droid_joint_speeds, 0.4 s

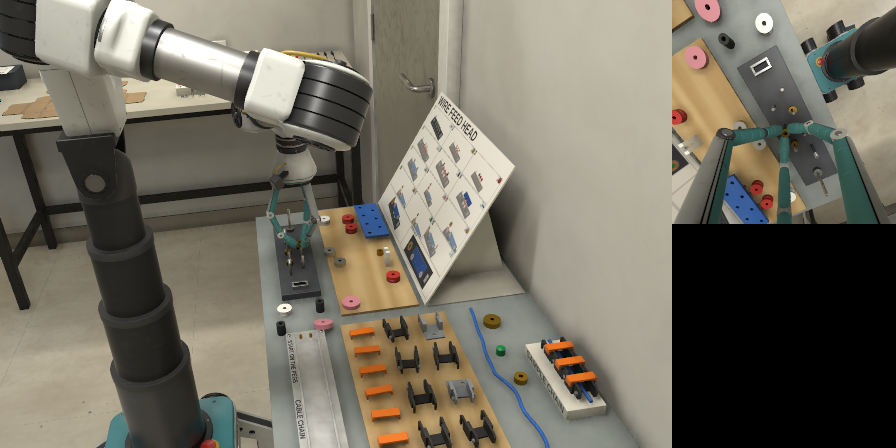R joints 73 23 -115 125 59 -75 -12, 342 26 56, 0 0 -100, -53 85 0, 8, tips 0 -9 198, 11 5 199, -9 6 199. Torso joints 485. Camera 279 -1098 715, 11 87 -49, 99 -15 -5

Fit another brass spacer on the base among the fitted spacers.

[-0.04, -0.01, -0.02, -0.04, -0.04, 0.03, -0.01, 1.00, 0.000, 0.000, 0.000, -0.001, 0.003, 0.000, -0.001, -0.003, 0.000, 0.000]
